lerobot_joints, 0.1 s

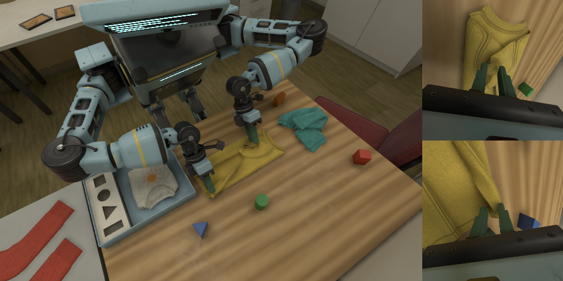R joints 130 34 -100 118 56 -79 0, 561 -114 781, 55 0 -84, 84 -2 55, 21. L joints 137 36 -105 132 57 -83 11, 488 123 789, 54 1 -84, 84 -1 54, 21. Torso joints 250. Base. Camera 813 -212 1456, -51 24 -83, 52 85 -6
{"right_j1.pos": 130.2, "right_j2.pos": 33.8, "right_j3.pos": -100.0, "right_j4.pos": 117.7, "right_j5.pos": 55.5, "right_j6.pos": -79.4, "right_j7.pos": 0.4, "right_grip.pos": 19, "left_j1.pos": 136.9, "left_j2.pos": 35.8, "left_j3.pos": -105.4, "left_j4.pos": 132.4, "left_j5.pos": 57.4, "left_j6.pos": -82.7, "left_j7.pos": 10.8, "left_grip.pos": 19, "t1.pos": 250.2, "forward.pos": 0.0, "left.pos": 0.0, "turn_left.pos": 0.0}

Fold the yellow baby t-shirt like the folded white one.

{"right_j1.pos": 130.5, "right_j2.pos": 34.0, "right_j3.pos": -99.7, "right_j4.pos": 118.9, "right_j5.pos": 57.5, "right_j6.pos": -80.5, "right_j7.pos": 0.6, "right_grip.pos": 19, "left_j1.pos": 137.4, "left_j2.pos": 36.1, "left_j3.pos": -104.8, "left_j4.pos": 133.9, "left_j5.pos": 59.7, "left_j6.pos": -83.1, "left_j7.pos": 11.6, "left_grip.pos": 19, "t1.pos": 252.2, "forward.pos": -0.1, "left.pos": 0.2, "turn_left.pos": 0.0}
